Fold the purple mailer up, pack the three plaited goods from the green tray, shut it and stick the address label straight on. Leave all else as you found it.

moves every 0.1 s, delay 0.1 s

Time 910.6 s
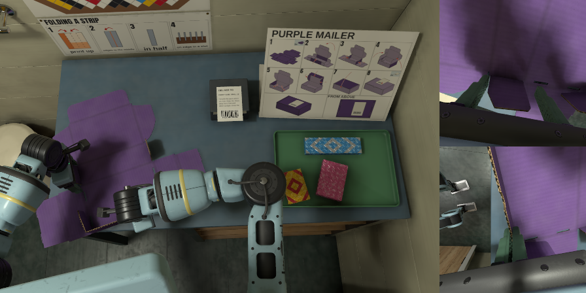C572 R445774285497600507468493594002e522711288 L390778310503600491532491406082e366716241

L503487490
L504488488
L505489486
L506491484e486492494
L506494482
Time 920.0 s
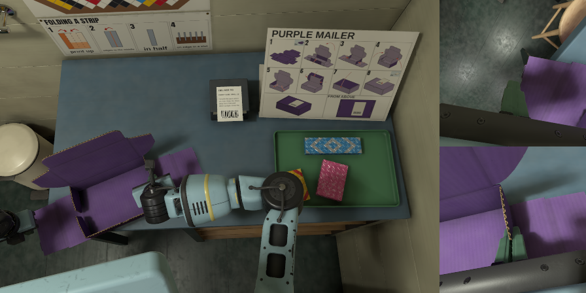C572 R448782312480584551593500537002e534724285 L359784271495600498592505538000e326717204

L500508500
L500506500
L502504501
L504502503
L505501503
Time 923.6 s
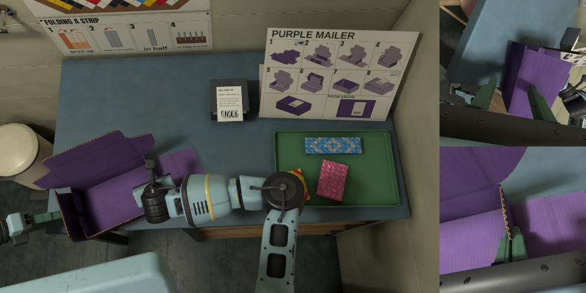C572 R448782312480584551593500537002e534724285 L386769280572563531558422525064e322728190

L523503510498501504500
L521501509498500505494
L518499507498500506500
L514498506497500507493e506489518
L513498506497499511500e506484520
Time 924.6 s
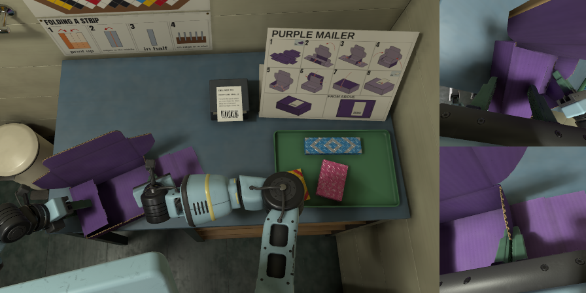C572 R448782312480584551593500537002e534724285 L401770286541587528581451533058e330717211

L497515504502496529500
L496517504503497527494
L496518503506498523500
L495517503508499518493e517499515
L494513501509499512500
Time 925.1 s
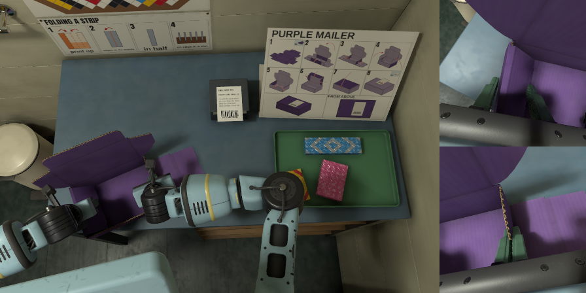C572 R448782312480584551593500537002e534724285 L401778288492593535592493538050e342712226

L492509501510499507493
L490505499508500504500
L489501498506500503493
L492499499
L496500499501500501493
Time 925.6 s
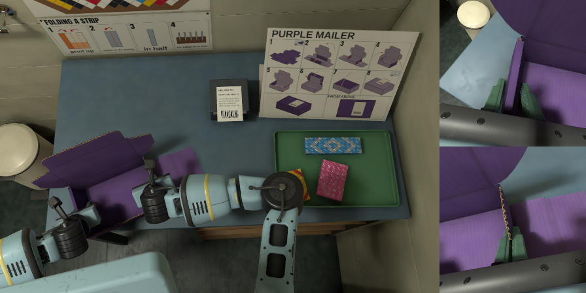C572 R447782312480584551593500537002e534724285 L396781288479584550592500539029e342714225

hold
L498501500500500500493
hold
R502506500 L500501500499500501493
hold
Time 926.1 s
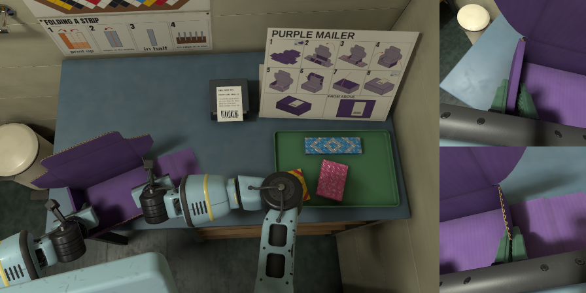C572 R447782311480584551593500537002e534724285 L395781288479584551592499539014e341714225

L501501501499500500495
hold
L502501501499500500497
hold
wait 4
R500505500500500500508 L502503501
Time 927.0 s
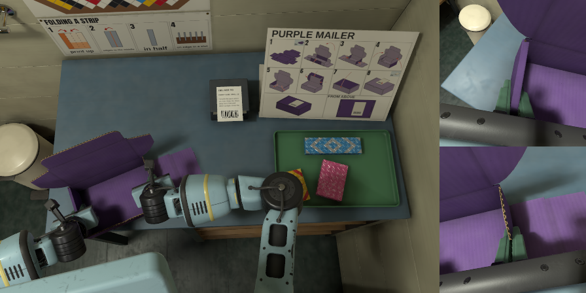C572 R447782312480584551593500537002e534724285 L395781288479584551592500539009e341714225

R499504500 L502505501
R499503501 L502508501
L502511501
L502513501
L502515501
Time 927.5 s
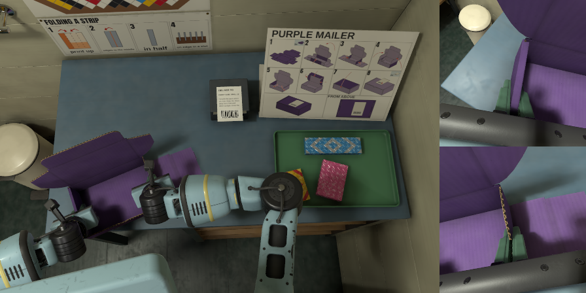C572 R447782312480583551593500537003e533724285 L395781288479584551592500539009e341714225

L502516501
L502516501499500500508
hold
hold
hold
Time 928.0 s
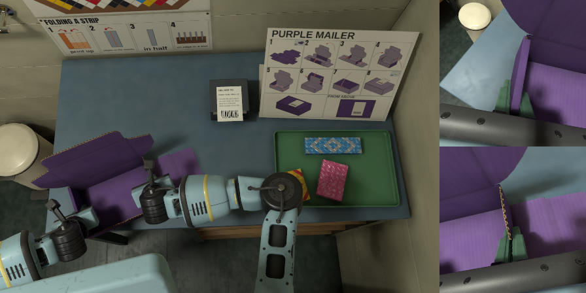C572 R447782312480583551593500537003e533724285 L395783287479584550592500539010e341715225

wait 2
R500502501499500500504 L502511502501501500504
R499502501499500500524
hold
R499501501
R500500501
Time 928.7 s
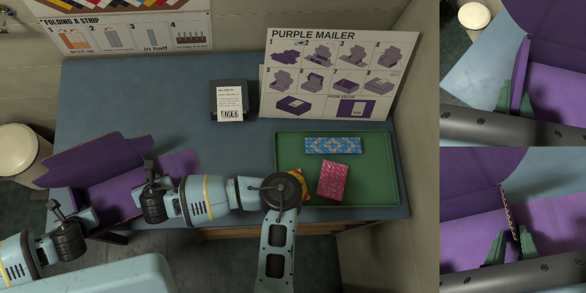C572 R447782311480584551593500537027e533724285 L395783288479584550592500539009e341715225

R501498500499499499500
R503487497496499498500
R505473494493500497500
R509460492489499495500
R515457493486499494500e506469503
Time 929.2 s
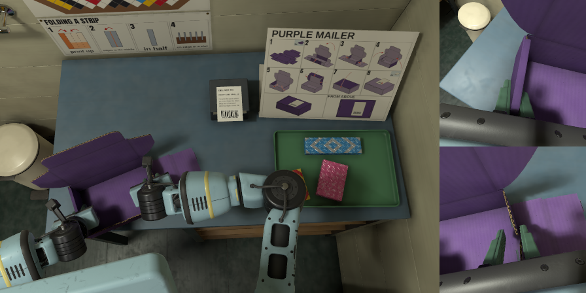C572 R448774309482588544593500538027e534721286 L395783288479584550592500539009e341715225

R529473505484499493500 Le504503503
R543493518482500492493
R550507525483501492500
R549516524485500492493
R546524522488500492500
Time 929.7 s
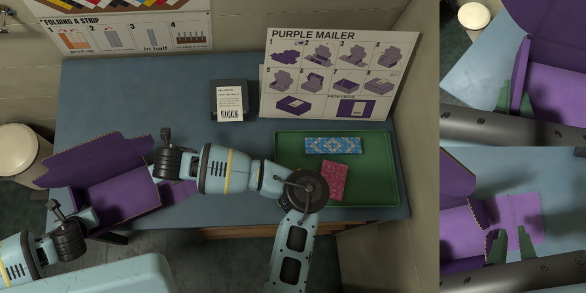C572 R468766315494599516592500539016e543711284 L395783288479584550592500538009e341714225

R541529519491500492494
R533525515494501493500
R521516510496501496497
R510508506
R503504503500500499497
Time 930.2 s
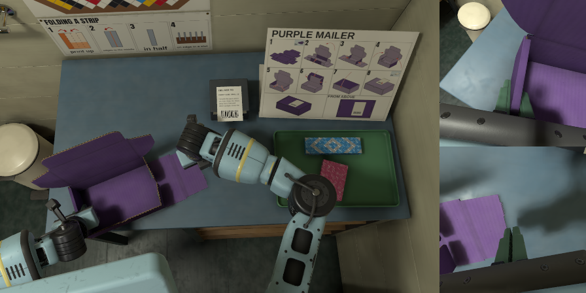C572 R486777322504600502592495538003e548715282 L395783288479584550592500538009e341714225

hold
L501511501
hold
R500506501
R499512501
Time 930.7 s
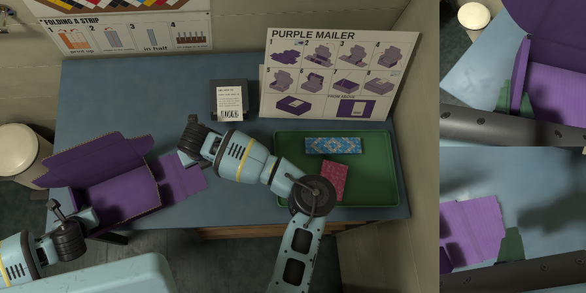C572 R486778322505600502592494539000e548716282 L395783288479584550592500538009e341714225

R499518501e499503500
R499519501
R499515501
R499511501
R500508501
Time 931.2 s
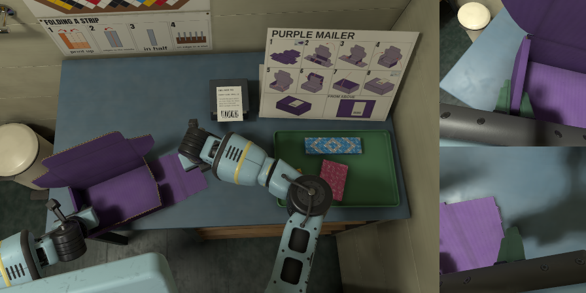C572 R486785322505600502592494538000e547718282 L395783288479584550592500538009e341714225

R500508501
hold
hold
R498506500
R496504499
R493504498
